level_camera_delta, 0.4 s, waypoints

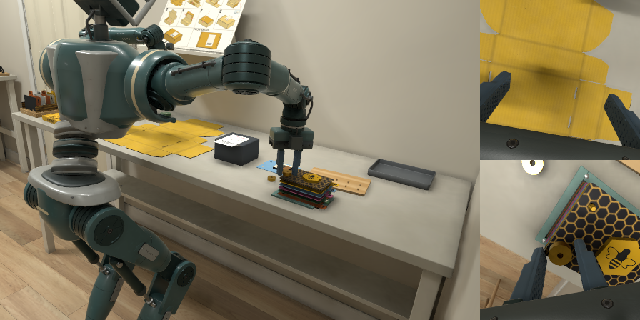R 152 376 928, -1 100 0, 98 1 20, 34. L -261 245 1406, 22 93 31, 81 0 -58, 110. Base. Camera 1251, 2 35 94, 100 -5 0

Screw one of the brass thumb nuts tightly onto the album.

R500500500501389500500 L500500500
